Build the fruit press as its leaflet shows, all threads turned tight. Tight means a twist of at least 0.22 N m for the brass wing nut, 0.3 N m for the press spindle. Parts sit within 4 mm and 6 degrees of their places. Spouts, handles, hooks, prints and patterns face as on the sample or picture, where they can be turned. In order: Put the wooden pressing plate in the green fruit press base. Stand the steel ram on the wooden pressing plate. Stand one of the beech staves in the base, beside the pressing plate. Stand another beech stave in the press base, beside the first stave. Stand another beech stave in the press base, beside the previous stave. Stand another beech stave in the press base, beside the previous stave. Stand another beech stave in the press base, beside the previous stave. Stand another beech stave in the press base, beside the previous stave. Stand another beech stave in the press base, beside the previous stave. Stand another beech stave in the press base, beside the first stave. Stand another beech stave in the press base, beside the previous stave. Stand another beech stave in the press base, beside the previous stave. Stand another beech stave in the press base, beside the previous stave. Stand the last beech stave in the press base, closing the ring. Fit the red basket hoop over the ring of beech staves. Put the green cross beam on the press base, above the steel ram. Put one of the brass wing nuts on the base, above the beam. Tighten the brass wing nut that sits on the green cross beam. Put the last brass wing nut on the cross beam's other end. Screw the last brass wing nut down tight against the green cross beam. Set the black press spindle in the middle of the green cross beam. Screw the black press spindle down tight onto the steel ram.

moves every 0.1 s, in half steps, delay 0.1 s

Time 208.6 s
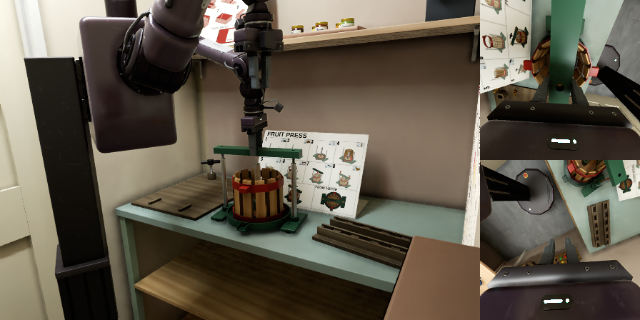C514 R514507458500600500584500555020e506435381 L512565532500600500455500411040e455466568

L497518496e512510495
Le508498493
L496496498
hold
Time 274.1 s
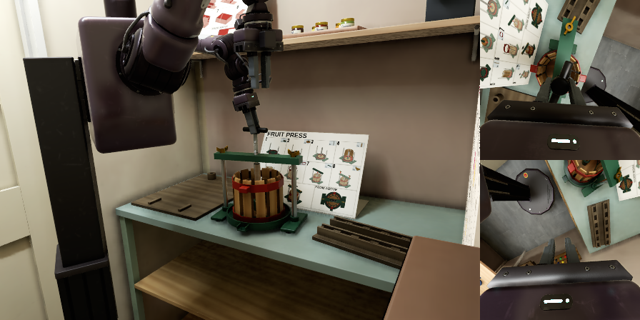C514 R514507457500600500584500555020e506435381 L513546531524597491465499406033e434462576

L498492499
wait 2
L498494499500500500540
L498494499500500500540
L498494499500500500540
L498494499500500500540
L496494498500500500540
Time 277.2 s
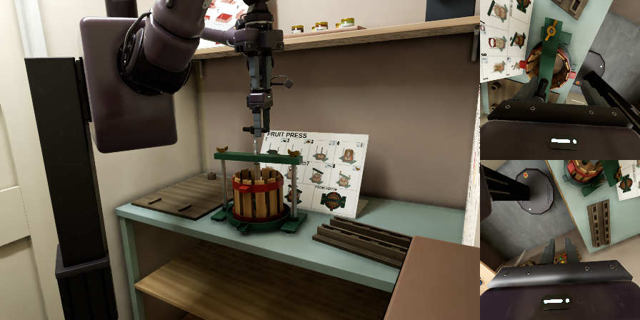C514 R514507457500600500584500555020e506435381 L516545514500600500468500405088e458453557

L411500479498496499500e465496527
L410502524
L427502560500496500500
L469502579500496500500
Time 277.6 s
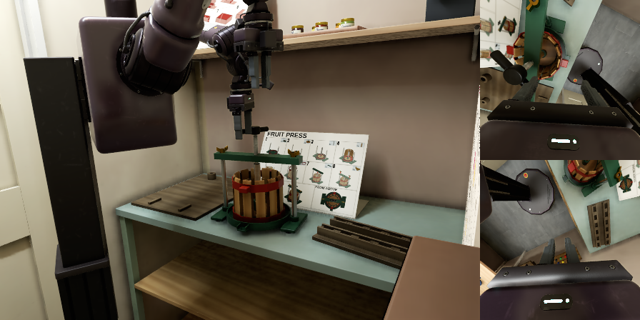C514 R514507457500600501584500555020e506435381 L499545517501600500470500405087e447453566

L515502578499496502500
L559502555e518502492
L587502520502496501500e554496468
L590500476503496499500e574498451
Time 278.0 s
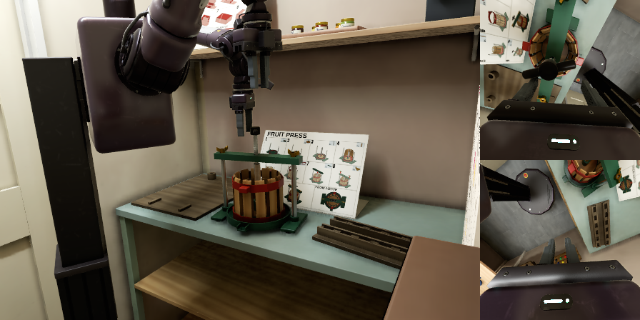C514 R513507458500600500584500555020e506435381 L509546529500600500472499404087e448454566

L571500440501496498500e572502446
L528500419
L483498418501498498500
L438498442
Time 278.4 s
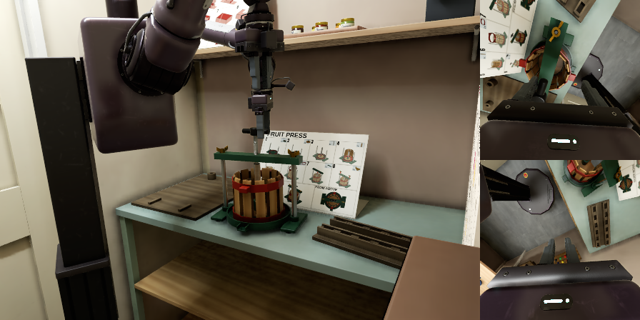C514 R514507457500600500584500555020e506435381 L517546514500600501475500403088e459454557

L410500477498498499500
L409502521498496499500e446502546
L426502558500496500500e435502549
L468502576499496502500e448508538
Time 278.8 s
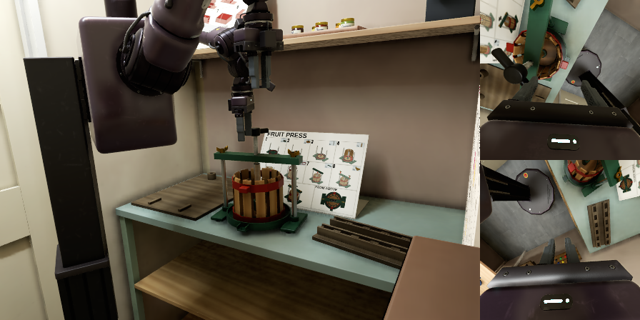C514 R514507457500600501584500555020e506435381 L500547516501600500476501403087e448454566

L513502577499496502500e472510522
L558502556502494501500e514504494
L587502524e552502471
L588500479500498500500e570502454
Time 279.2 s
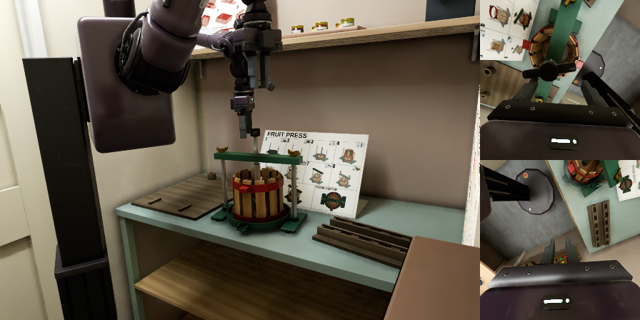C514 R513507458500600500584500555020e506435381 L510547528500600500480500402087e450456566

L573500444500496500500e572502446
L531500421
L483500418501498498500
L437498439499498497500
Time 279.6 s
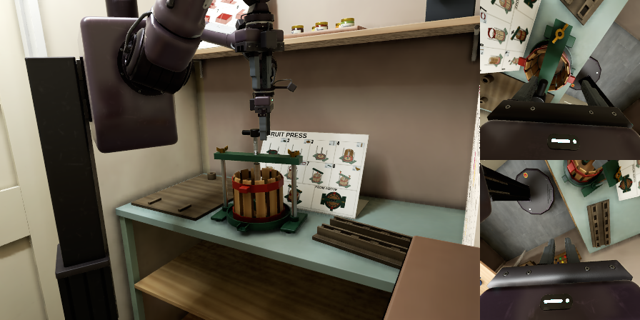C514 R514507457500600500584500555020e506435381 L518548514500600500482500402088e461456557

L410498474498496499500
L408500519500496500500e448500542
L425502555500496500500e436500547
L468502576499496502500e444506540
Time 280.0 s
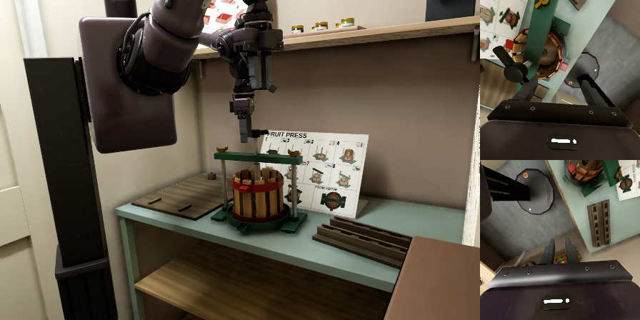C514 R514507457500600501584500555020e506435381 L501548516501600500484501401087e450456566

L512502579499496502500e472510523
L557502558e514506496
L588502527502496501500e550502470
L589502482e571502452
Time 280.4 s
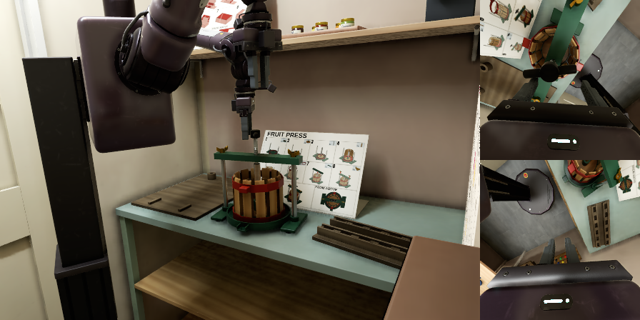C514 R513507458500600500584500555020e506435381 L510548528500600500487500401087e451457566

L575500445501496498500e572502446
L531500421e553502456
L486500417501498498500e529502472
L437500439500498500500e500502500
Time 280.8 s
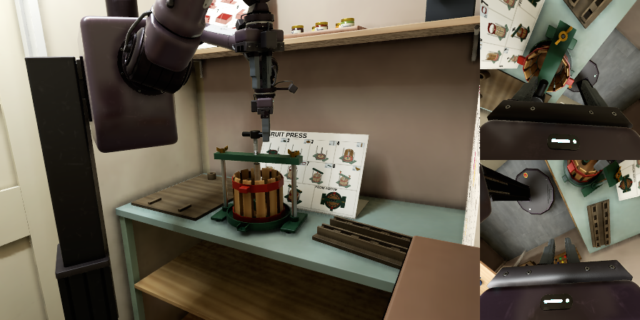C514 R514507457500600500584500555020e506435381 L519549514500600501489500401088e462457557

L410498469498496499500e471500528
L409500517e448502547
L426502553500496500500
L466502575
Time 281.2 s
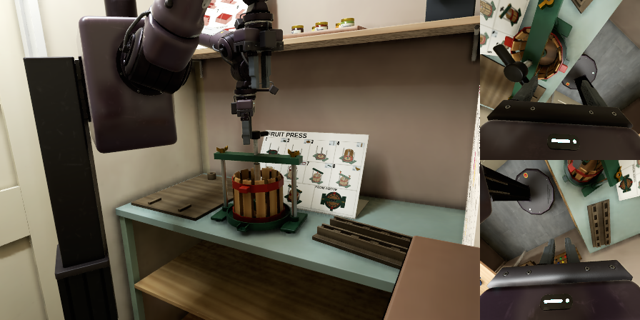C514 R514507457500600501584500555020e506435381 L502549515501600500492500400087e451458566

L510502578499496502500
L556502560
L586502530502496501500e546500470
L590502485503496499500e568498450
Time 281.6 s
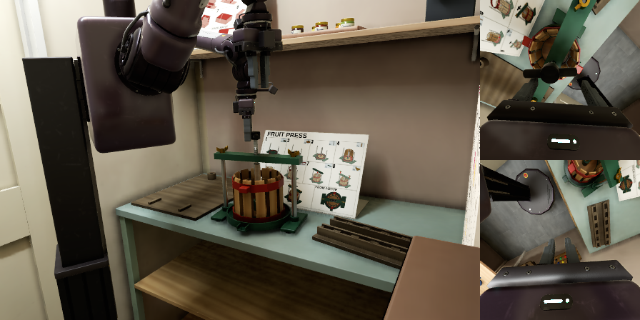C514 R513507458500600500584500555020e506435381 L511550528500600500494500400088e452459567

L574500447501496498500e571500445
L532498424
L486498417500498500500
L441500436500496500500
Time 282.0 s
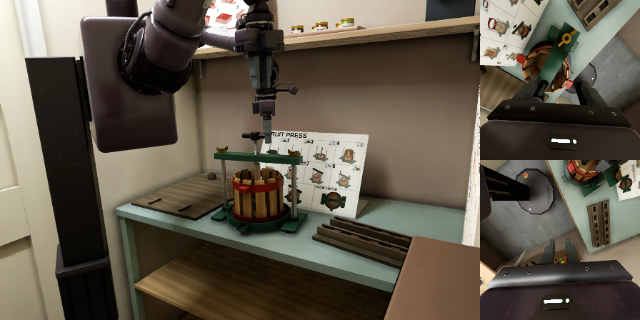C514 R514507457500600500584500555020e506435381 L520550515500600500497500400088e463459558

L411500470
L408500514498496499500e448496542
L423502550e432480543
L463502573500496500500e442484532
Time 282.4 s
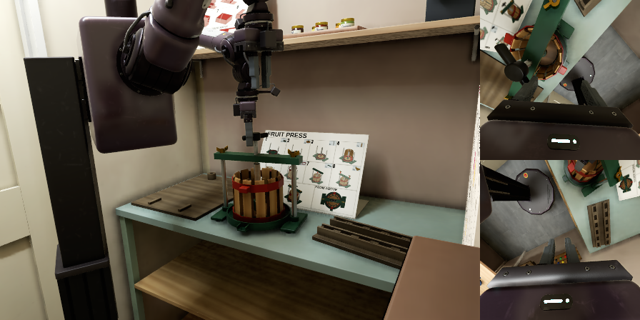C514 R514507457500600501584500555020e506435381 L503551515501600500499500400087e452458565

L509502580e467498519
L555502562501496503500e508504498
L585502532502496501500e546504473
L585500486500496500500e564504457
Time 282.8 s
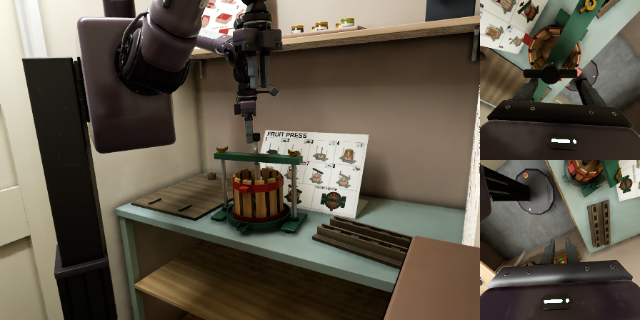C514 R513507457500600500584500555020e506435381 L512551528500600500502500400088e453458565

L564496453500496500500e560502453
L533472461
L501450489
L466458525
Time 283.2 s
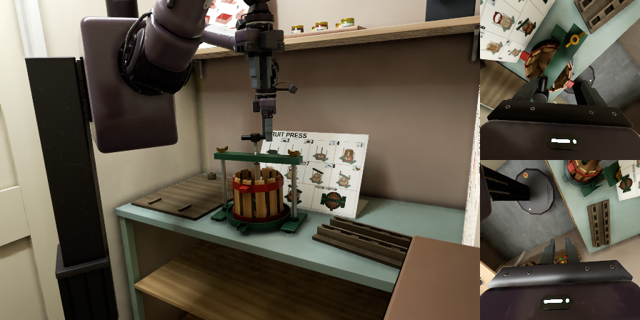C514 R514507457500600500584500555020e506435381 L521546522499600500504500400088e459456559

L447486548501500498464
L453518550
L468538535
L485542515e496514512
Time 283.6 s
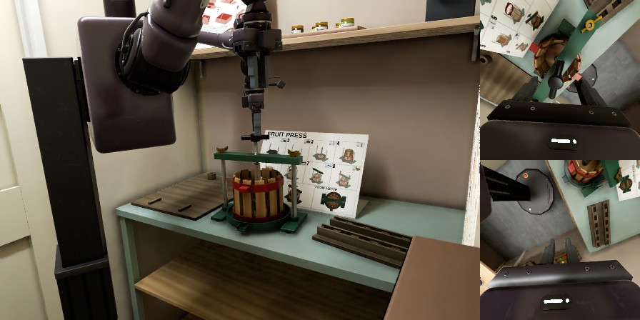C514 R513507457500600500583500555020e506435381 L512548531500600500504500400078e450457567

L497534501
L498516495
L497504496
hold
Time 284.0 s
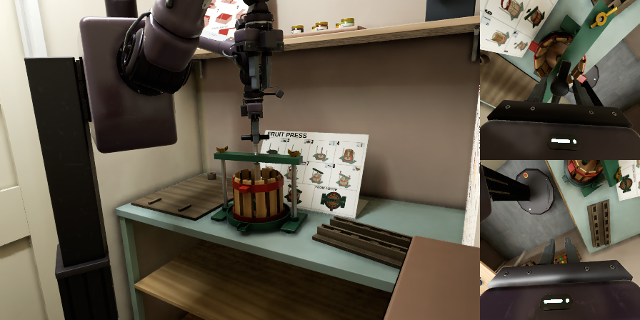C514 R514507457500600500584500555020e506435381 L512553531500600501504501400052e451459567

L496498500500500500460
L497498501500500500460
L500500500500500500460
L498500499
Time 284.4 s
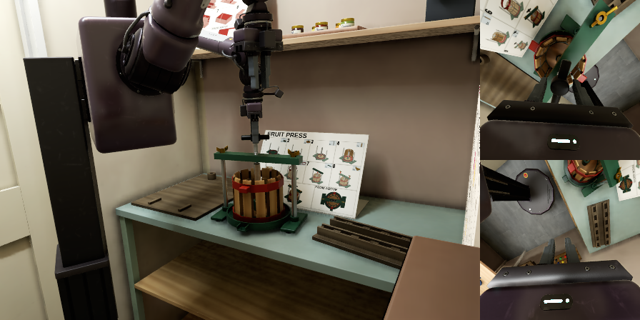C514 R514507457500600500584500555020e506435381 L512553532500600500504500400044e451459567

L496498498500500500460
L496498498498500499467
hold
L496498498500500500500
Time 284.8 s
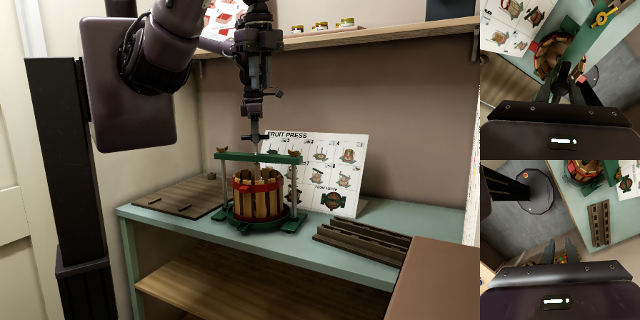C514 R514507457500600500584500555020e506435381 L512553532500600500504500400033e451459567

hold
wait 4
L496498498500538500500
L496498498500578500500
L496498498500590500500e502482488
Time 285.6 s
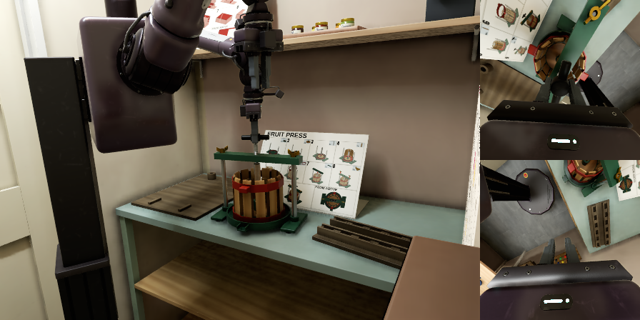C514 R514507457500600500584500555020e506435381 L512553532500600500475500403033e451458567

L496498498500590500500
L496498498500592500500
L496498498500592500500e504482484
L496498498500590500500
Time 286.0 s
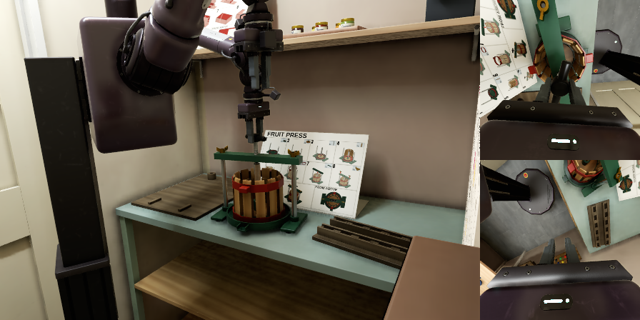C514 R514507457500600500584500555020e506435381 L512553532500600500419500441033e450454564

L496498498500590500500e505498496
L496498498500592500500
L495498497500586500500
L495498497500552500500
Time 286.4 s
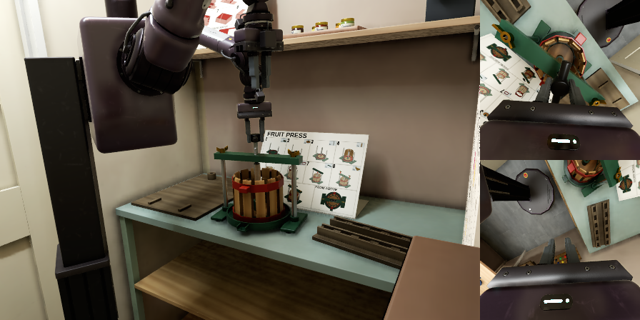C514 R514507457500600500584500555020e506435381 L512554532500600500400500504033e450452563

L495498497500518500500
hold
hold
L495498497500542500500e506512506
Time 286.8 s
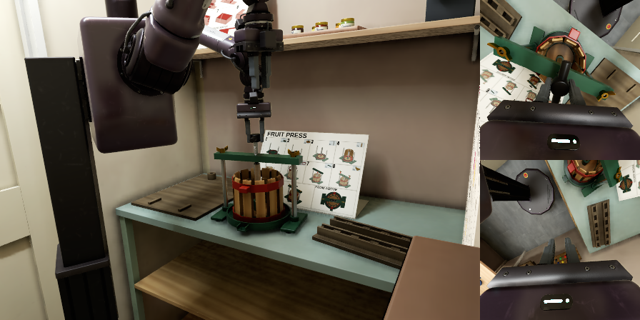C514 R514507457500600500584500555020e506435381 L512554532500600500401500512033e450452563

L495498497500586500500
L495498497500600500500e505504498
L495498497500596500500
L495498497500562500500e505504498
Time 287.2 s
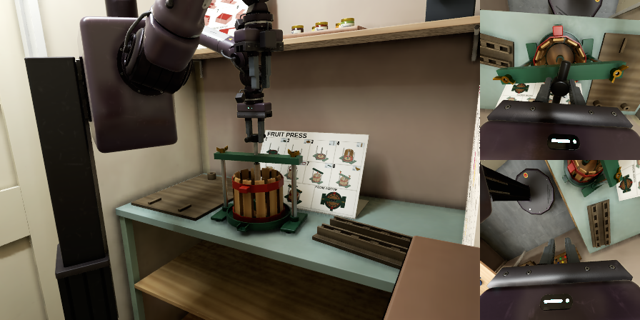C514 R514507457500600500584500555020e506435380 L512554531500600500430500571033e450452563

L496498500500524500500
hold
hold
L497498501500536500500
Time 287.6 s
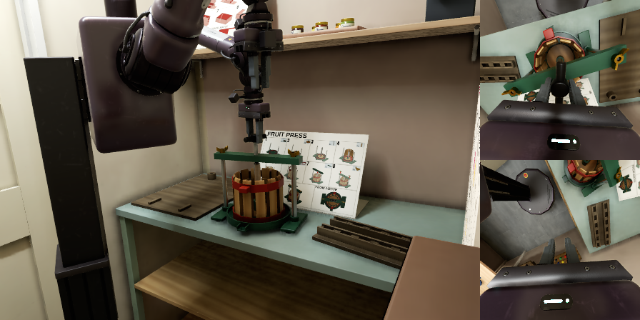C514 R514507457500600500584500555020e506435381 L512554531500600500437500578033e450453564

L497498501500568500500e505504498
L498498499500580500500
L498498499500578500500
L498498499501550498500
